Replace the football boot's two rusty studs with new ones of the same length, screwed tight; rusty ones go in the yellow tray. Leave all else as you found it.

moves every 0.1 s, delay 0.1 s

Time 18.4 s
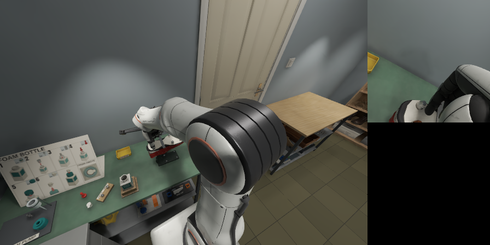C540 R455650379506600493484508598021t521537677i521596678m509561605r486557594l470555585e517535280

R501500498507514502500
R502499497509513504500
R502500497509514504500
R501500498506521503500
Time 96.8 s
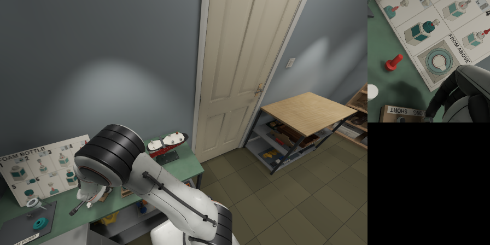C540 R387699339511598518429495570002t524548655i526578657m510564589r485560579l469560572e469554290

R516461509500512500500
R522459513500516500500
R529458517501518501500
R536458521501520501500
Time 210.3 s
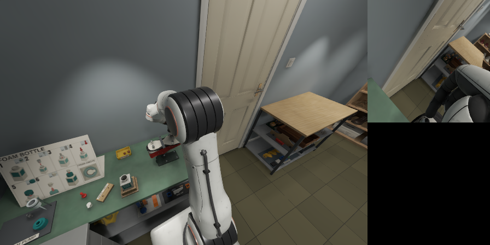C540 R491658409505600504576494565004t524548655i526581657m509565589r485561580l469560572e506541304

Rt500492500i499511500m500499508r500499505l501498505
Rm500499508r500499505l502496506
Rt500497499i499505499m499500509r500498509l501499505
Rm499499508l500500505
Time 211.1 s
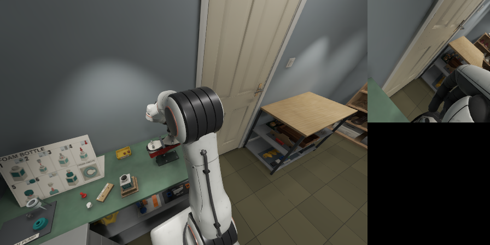C540 R491658409505600503576494565016t525540655i524593656m509562604r486557593l469556583e506541304

R501491499
R501486499l501499501
R501483499
R501482500
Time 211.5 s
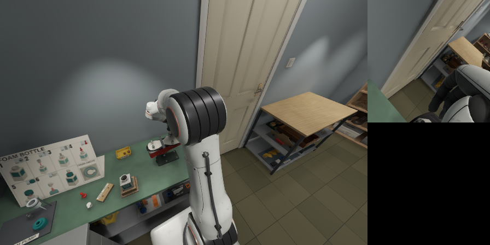C540 R491653409504600504576494564016t525540655i524593656m509562605r486557594l470556584e507540302

R500486500
R500493499
R501499499499500500500
R501500499
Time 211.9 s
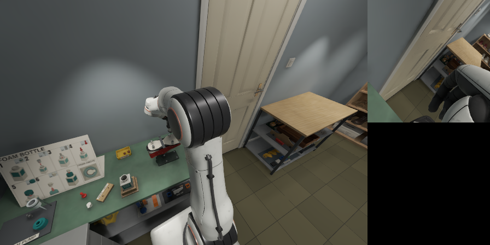C540 R491650409504600503576495565016t525540655i524593656m509562605r486557594l470555584e508540300

hold
Rt500499502i500501503
Rt500491511i498513514
Rt499473521i496533521
Rt498455518i498545515
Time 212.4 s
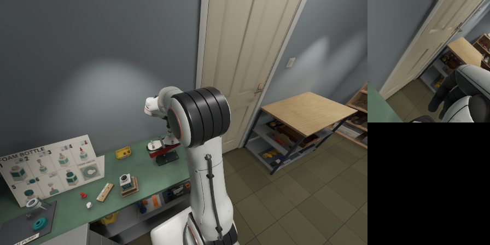C540 R491650409504600503576495565027t525534663i523603668m509562605r486557594l470555584e508540301

Rt499457508i500536504
Rt498474500i501516499
Rt499489498i501507498
Ri500503499
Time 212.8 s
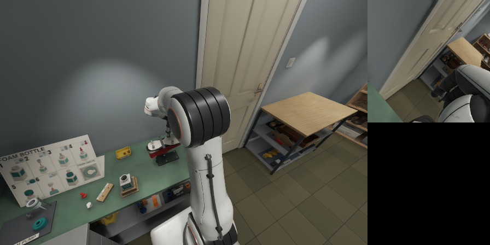C540 R491650409504600503576495565096t522487676i521646677m509562605r486557594l470555584e508540301

hold
hold
hold
R500498500498490501500t499509501i500496501
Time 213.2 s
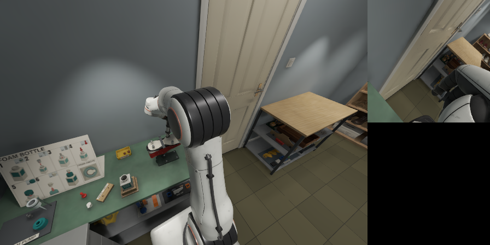C540 R491650409504600503576495565100t522484675i521649676m509562605r486557594l470555584e508540301

R499497501495479501500t499514501i500490502
R500496501495470502500t499515501i500488502
R499496500496466503500t500512500i500487500
R500496499497467503500t500512500i500489500
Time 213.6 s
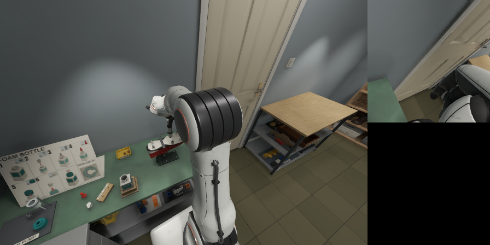C540 R490649409503600497545502589075t521502677i521634678m509562605r486557594l470555584e513537295

R500497500499471503500t500513500i500490500
R500497500500476503500t500513500i500488500
R501497500501480503500t500511500i500489500
R501498500501483503500t500509500i500489500
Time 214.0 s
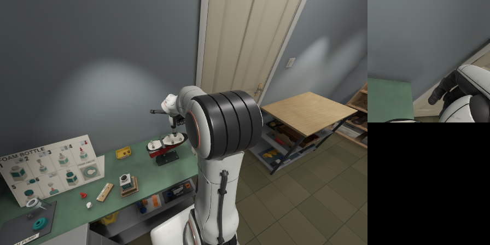C540 R489648410501600496509504600052t521518677i521619678m509562605r486557594l470555584e517536290

R501498500500485502500t500509500i500488500
R500498500500487502500t500509500i500488500
R500498500501488502500t500509500i500488500
R501499499501488502500t500509500i500489500
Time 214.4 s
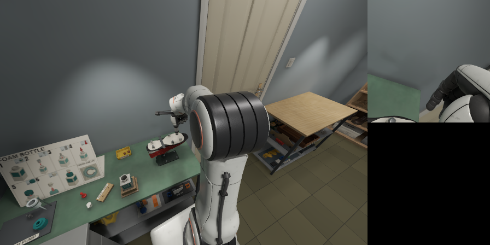C540 R489648410500600496488504599033t521529677i522604678m509562605r486557594l470555584e518536290

R501499499501488502500t500508500i500494500
R501499500500488502500t500503500i499496500
R501499500500489501500t500499500i500498500
R500498500501488501500t500503499i500493499m500500499r500500499l500500499
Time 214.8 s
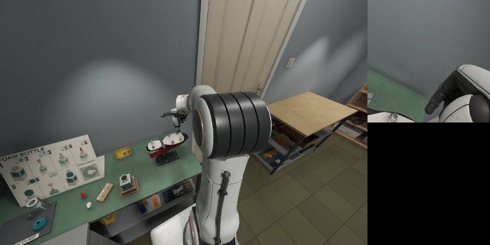C540 R489648410499600497470503595024t521535677i521597678m509562605r486557594l470555584e519536291

R500499499501487501500t500502500i500499500m500500501r500500501l500500501
R501499499501487502500m500500501r500500501l500500501
R500499499500486502500m500500501
R501498499501485502500
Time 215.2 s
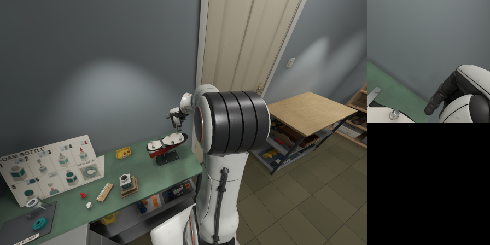C540 R489647410498600498452501588021t521537677i522596678m509562606r486557594l469555585e520536293

R500499500501483502500r500500499
R500499500501480502500
R500499500501478502500
R501499499502476502500
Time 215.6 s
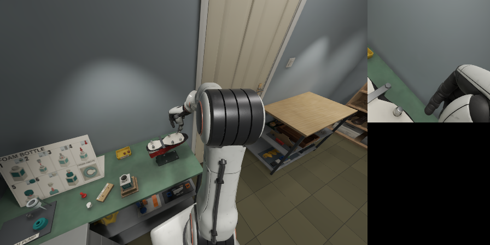C540 R489647410497600499429498570021t521537677i522596678m509562606r486557594l469555585e521538299

R501500499502474502500
R501500500502473501500
R501502500501475501500
R501503499501480501500
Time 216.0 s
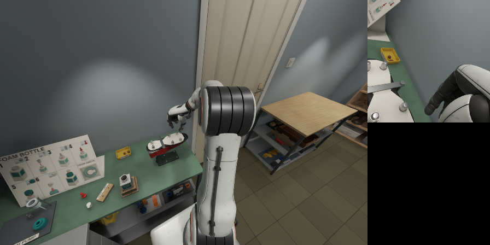C540 R489647411495600502408495538021t521537677i522596678m509562606r486557594l469555585e523541308

R501504499500486501500
R501502498500492500500
hold
hold
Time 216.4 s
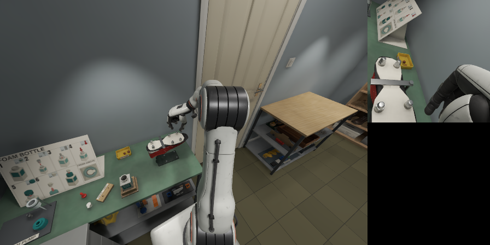C540 R489648410494600502403494525021t521537677i522596678m509562606r486557594l469555585e523543312

hold
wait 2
R501506499
R502513499
R502515499
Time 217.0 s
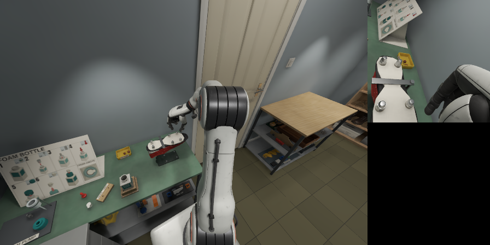C540 R489651410494600501403494525021t521537677i522596678m509562606r486557594l469555585e523544314

R501512499t500503500i500496500
R500509499t500506500i500494500
R500505499i500493500
R500502499t500505500i500493500
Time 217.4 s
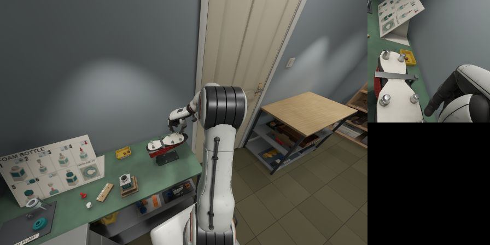C540 R489656410494600501403494525014t521542677i522591679m509562606r486557594l469555585e523545315

R500501499t500504500i500493500
Rt500504500i501493500
R500501499t500505500i501493500
Rt500505500i501493500
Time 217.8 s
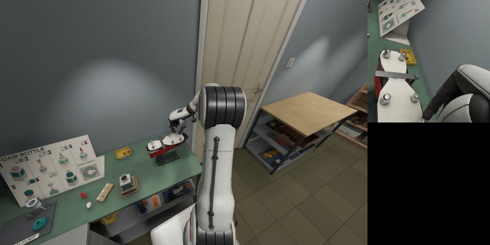C540 R489656411495600501403494525005t521546677i523583679m509562606r486557594l469555585e523545315

Rt500506499i500498499
Rt500502500i500496499
Rt501508498i502489497m500500498r500500499l501500498
Rt501515495i503481494m500499495r500500496l501501496
Rt502521493i504476491r500500496
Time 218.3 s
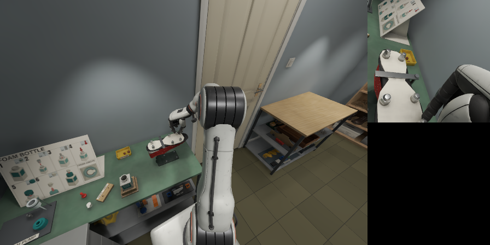C540 R489656411495600501403494525001t522548677i523580679m509562603r486557592l470556583e523545315

R501501499500502501500m500500495r500500496l501501496
R501500499500512501500m500500495r500500496l501501497
R501500498500524500500i504478492r500501496l501501497
R501501498500530499500m500500496r500501496l500501497
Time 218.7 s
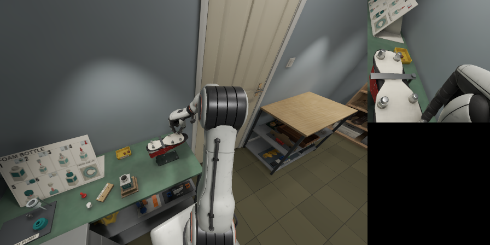C540 R489656411494600502410494542000t521549677i523579679m509561597r486557587l470557578e523542311

R501501498499531499500m500500496r500501496l500501497
R501500499498527499500
R501500499497522498500m500500496r500501496l500501497
R500500499498520498500
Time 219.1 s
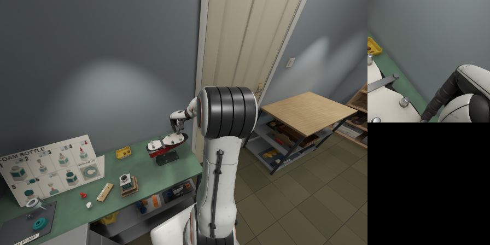C540 R489656411496600500433498574000t520549676i523580679m509561593r486558582l469558575e521539302

R500500498499519498500m500501497r499501497l500501498
R500500498500518498500
R501501498500516498500t504520493m500502498r499502499l500500499
R500500498500513498500
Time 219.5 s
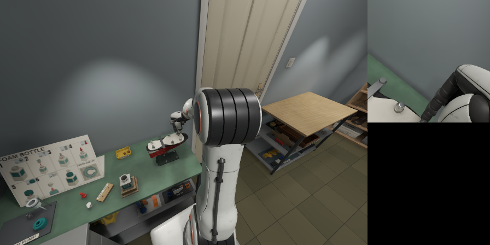C540 R490656411497600499455499590001t520549677i523579679m509563590r485559580l469559573e520537297

R500500498500511498500
R500500498500510498500
R500501498500510499500
R501501498500509499500
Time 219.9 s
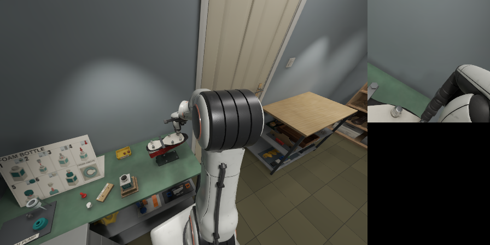C540 R490656411499600500470500595002t521548676i523579679m509564589r485560580l468559572e519537294

R501500498500508499500
R500501498499508499500
R500501498499508499500
R500500498500508499500
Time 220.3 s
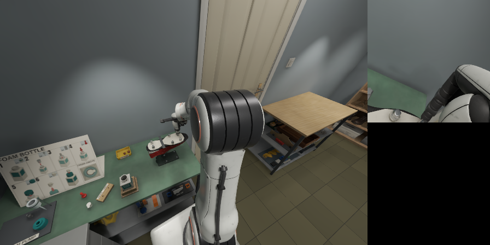C540 R490656411499600500482500598002t521548676i523579679m509564589r485560580l468559572e518537293

R500500498500509499500
R500500498500509498500
R500500498500510498500
R500500498500511499500t505521494i503479492r500501499
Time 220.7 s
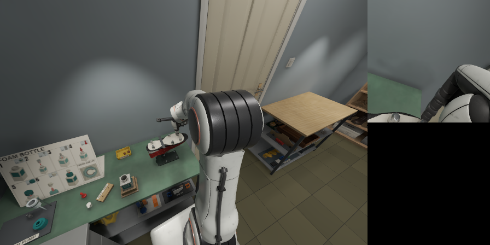C540 R490656410501600501496499600002t521548676i523579679m509564589r485560580l468559572e517536293

R500501498500512499500
R500501498500515499500
R500500498500518499500
R500501498501522498500
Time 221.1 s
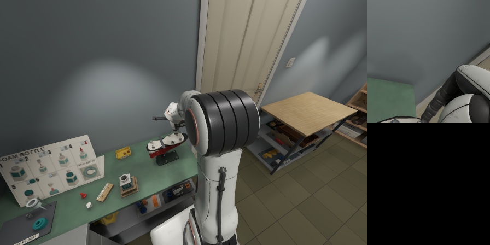C540 R490656410501600501518499598002t521549677i523579679m509564589r486561579l468559572e515537293

R500501498503525498500
R500500498504528499500
R500500498503530500500
R499500498501532499500
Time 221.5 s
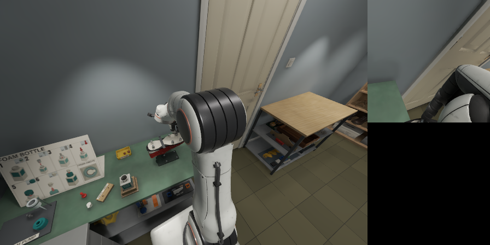C540 R490656410502600505560495580002t521549677i523579679m509564589r486561579l468559572e511538297

R499500499500534499500
R499500499500536499500
R499500499499538499500
R499500500499539499500
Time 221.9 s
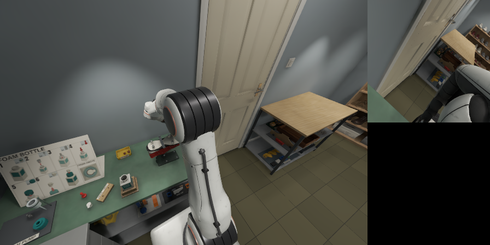C540 R490656409504600504590494544002t521548677i523579679m509564589r486561579l468559572e503544309

R499500500499539499500
R499500500499539499500
R499500500499540500500
R499500500499541500500
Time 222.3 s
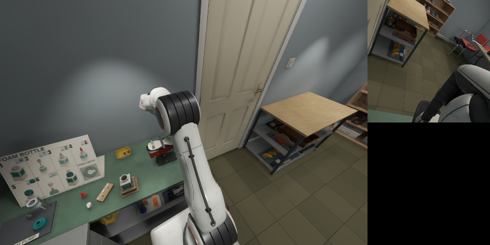C540 R490656409506600500599494487002t521549677i523579679m509564589r486561579l468559572e496554323

R499500501499542500500
R500500501499543500500
R500500501500545501500
R500500501500547501500
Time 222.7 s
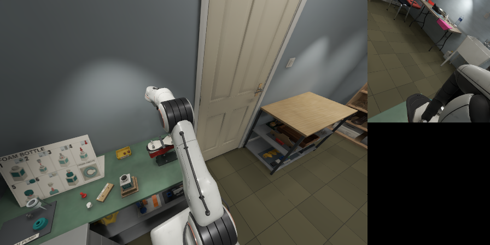C540 R489656409505600497572494431002t521549677i523580679m509564589r486561579l468559572e496568338

R500500501500548501500
R501500501500545501500
R501500501500542502500
R501500501500538502500
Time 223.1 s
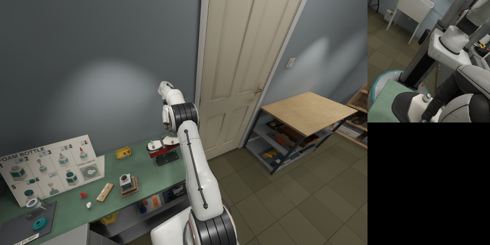C540 R489656409502600495513494401001t521549677i523580679m509564589r486561579l468559572e503576346

R501499501500534501500
R501499500500529501500
R502499500500523502500t504515495i503483494
R502499500500513502500t501505499i501494499
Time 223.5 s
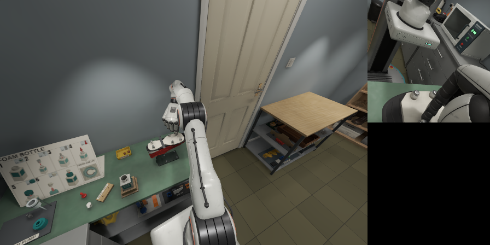C540 R489656409500600494470494405002t521549677i523580679m509564589r486561579l468559572e510574347

R501498500501505501500t500499500i500501500
R501496500t500499500i500501500
R501494499t501498500i500501499
Rt501498500i500501499
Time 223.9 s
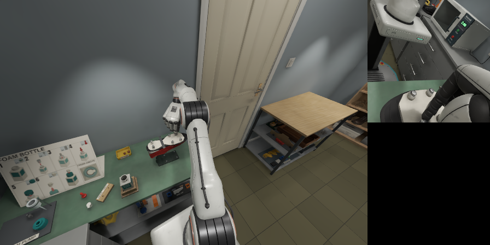C540 R489655409499600494466494406005t521547677i523583680m509564589r486561579l468559572e511573346

R500497499t500495500i499506499m500499502r500499502l500499502
Rt499490500i498513499m500500503
Rt500489500i499513500m500498510r500497509l501497507
Rt500494500i499508500m500499506r500498506l501499504
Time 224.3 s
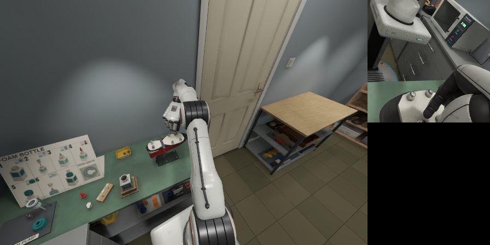C540 R489655409499600494466494406020t521538677i521594678m509563593r486559583l468557575e511573346

Rt500499500m499499510r500496506l502498507
R500499499500499500500m499500507r500498505l501499506
R500499499500491500500i500499500m500500507
R500499498500481500500
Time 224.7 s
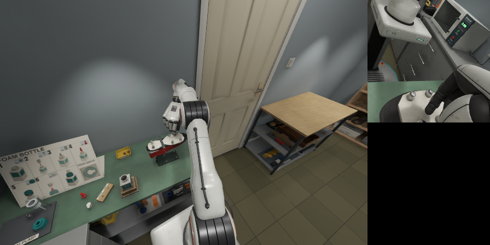C540 R489654410499600494471494404022t521536677i521597678m509561604r486556591l469555583e510573346

R500500498501471500500r500501502l501500501
R500500497502463500500r500501502
R499499498500457499500
R499498498499454498500
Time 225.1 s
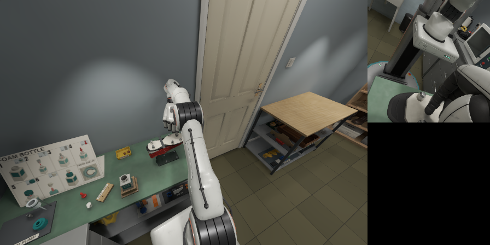C540 R489654409500600496522496403021t521537677i521597679m509561605r486557593l470555584e503574345

R500500498498452498500
R501499497499451498500
R501498498500451499500
R501498498500452499500
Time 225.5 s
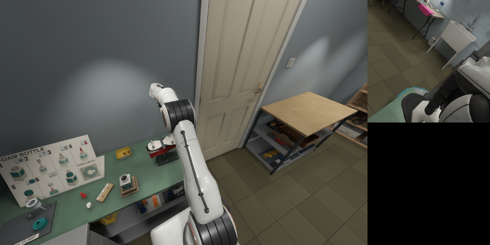C540 R489655409504600496581495441021t521537677i521597678m509561605r486557593l470555584e496564335

R501499499501453499500
R500499499501454499500
R500498499501454500500
R501498499501456500500
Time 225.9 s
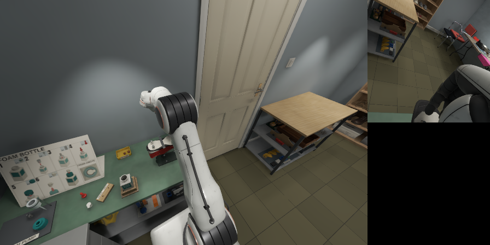C540 R490655409506600500600494507021t521537677i521597678m509561605r486557593l470555584e498550319

R501498498501457500500
R501499498501457500500t500503500i500496500
R501500499501458500500t500506500i500493500
R501501500500460501500i500493500
